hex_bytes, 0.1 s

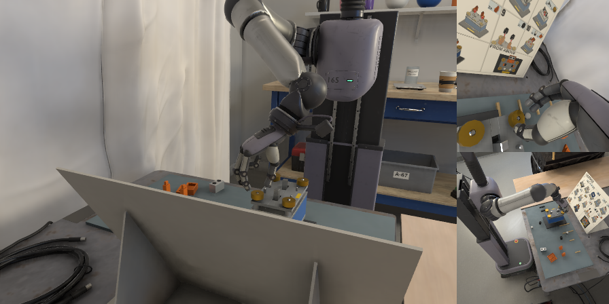R 57 256 593, 0 100 0, -98 0 -19, 28, tips 12 19 104, 19 60 106, 5 60 106, -8 34 55. Base. Camera 1146, 0 31 95, 100 0 0

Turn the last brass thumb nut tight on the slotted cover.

80080080080B803570A6E800800800800800800800800800800800800800800800
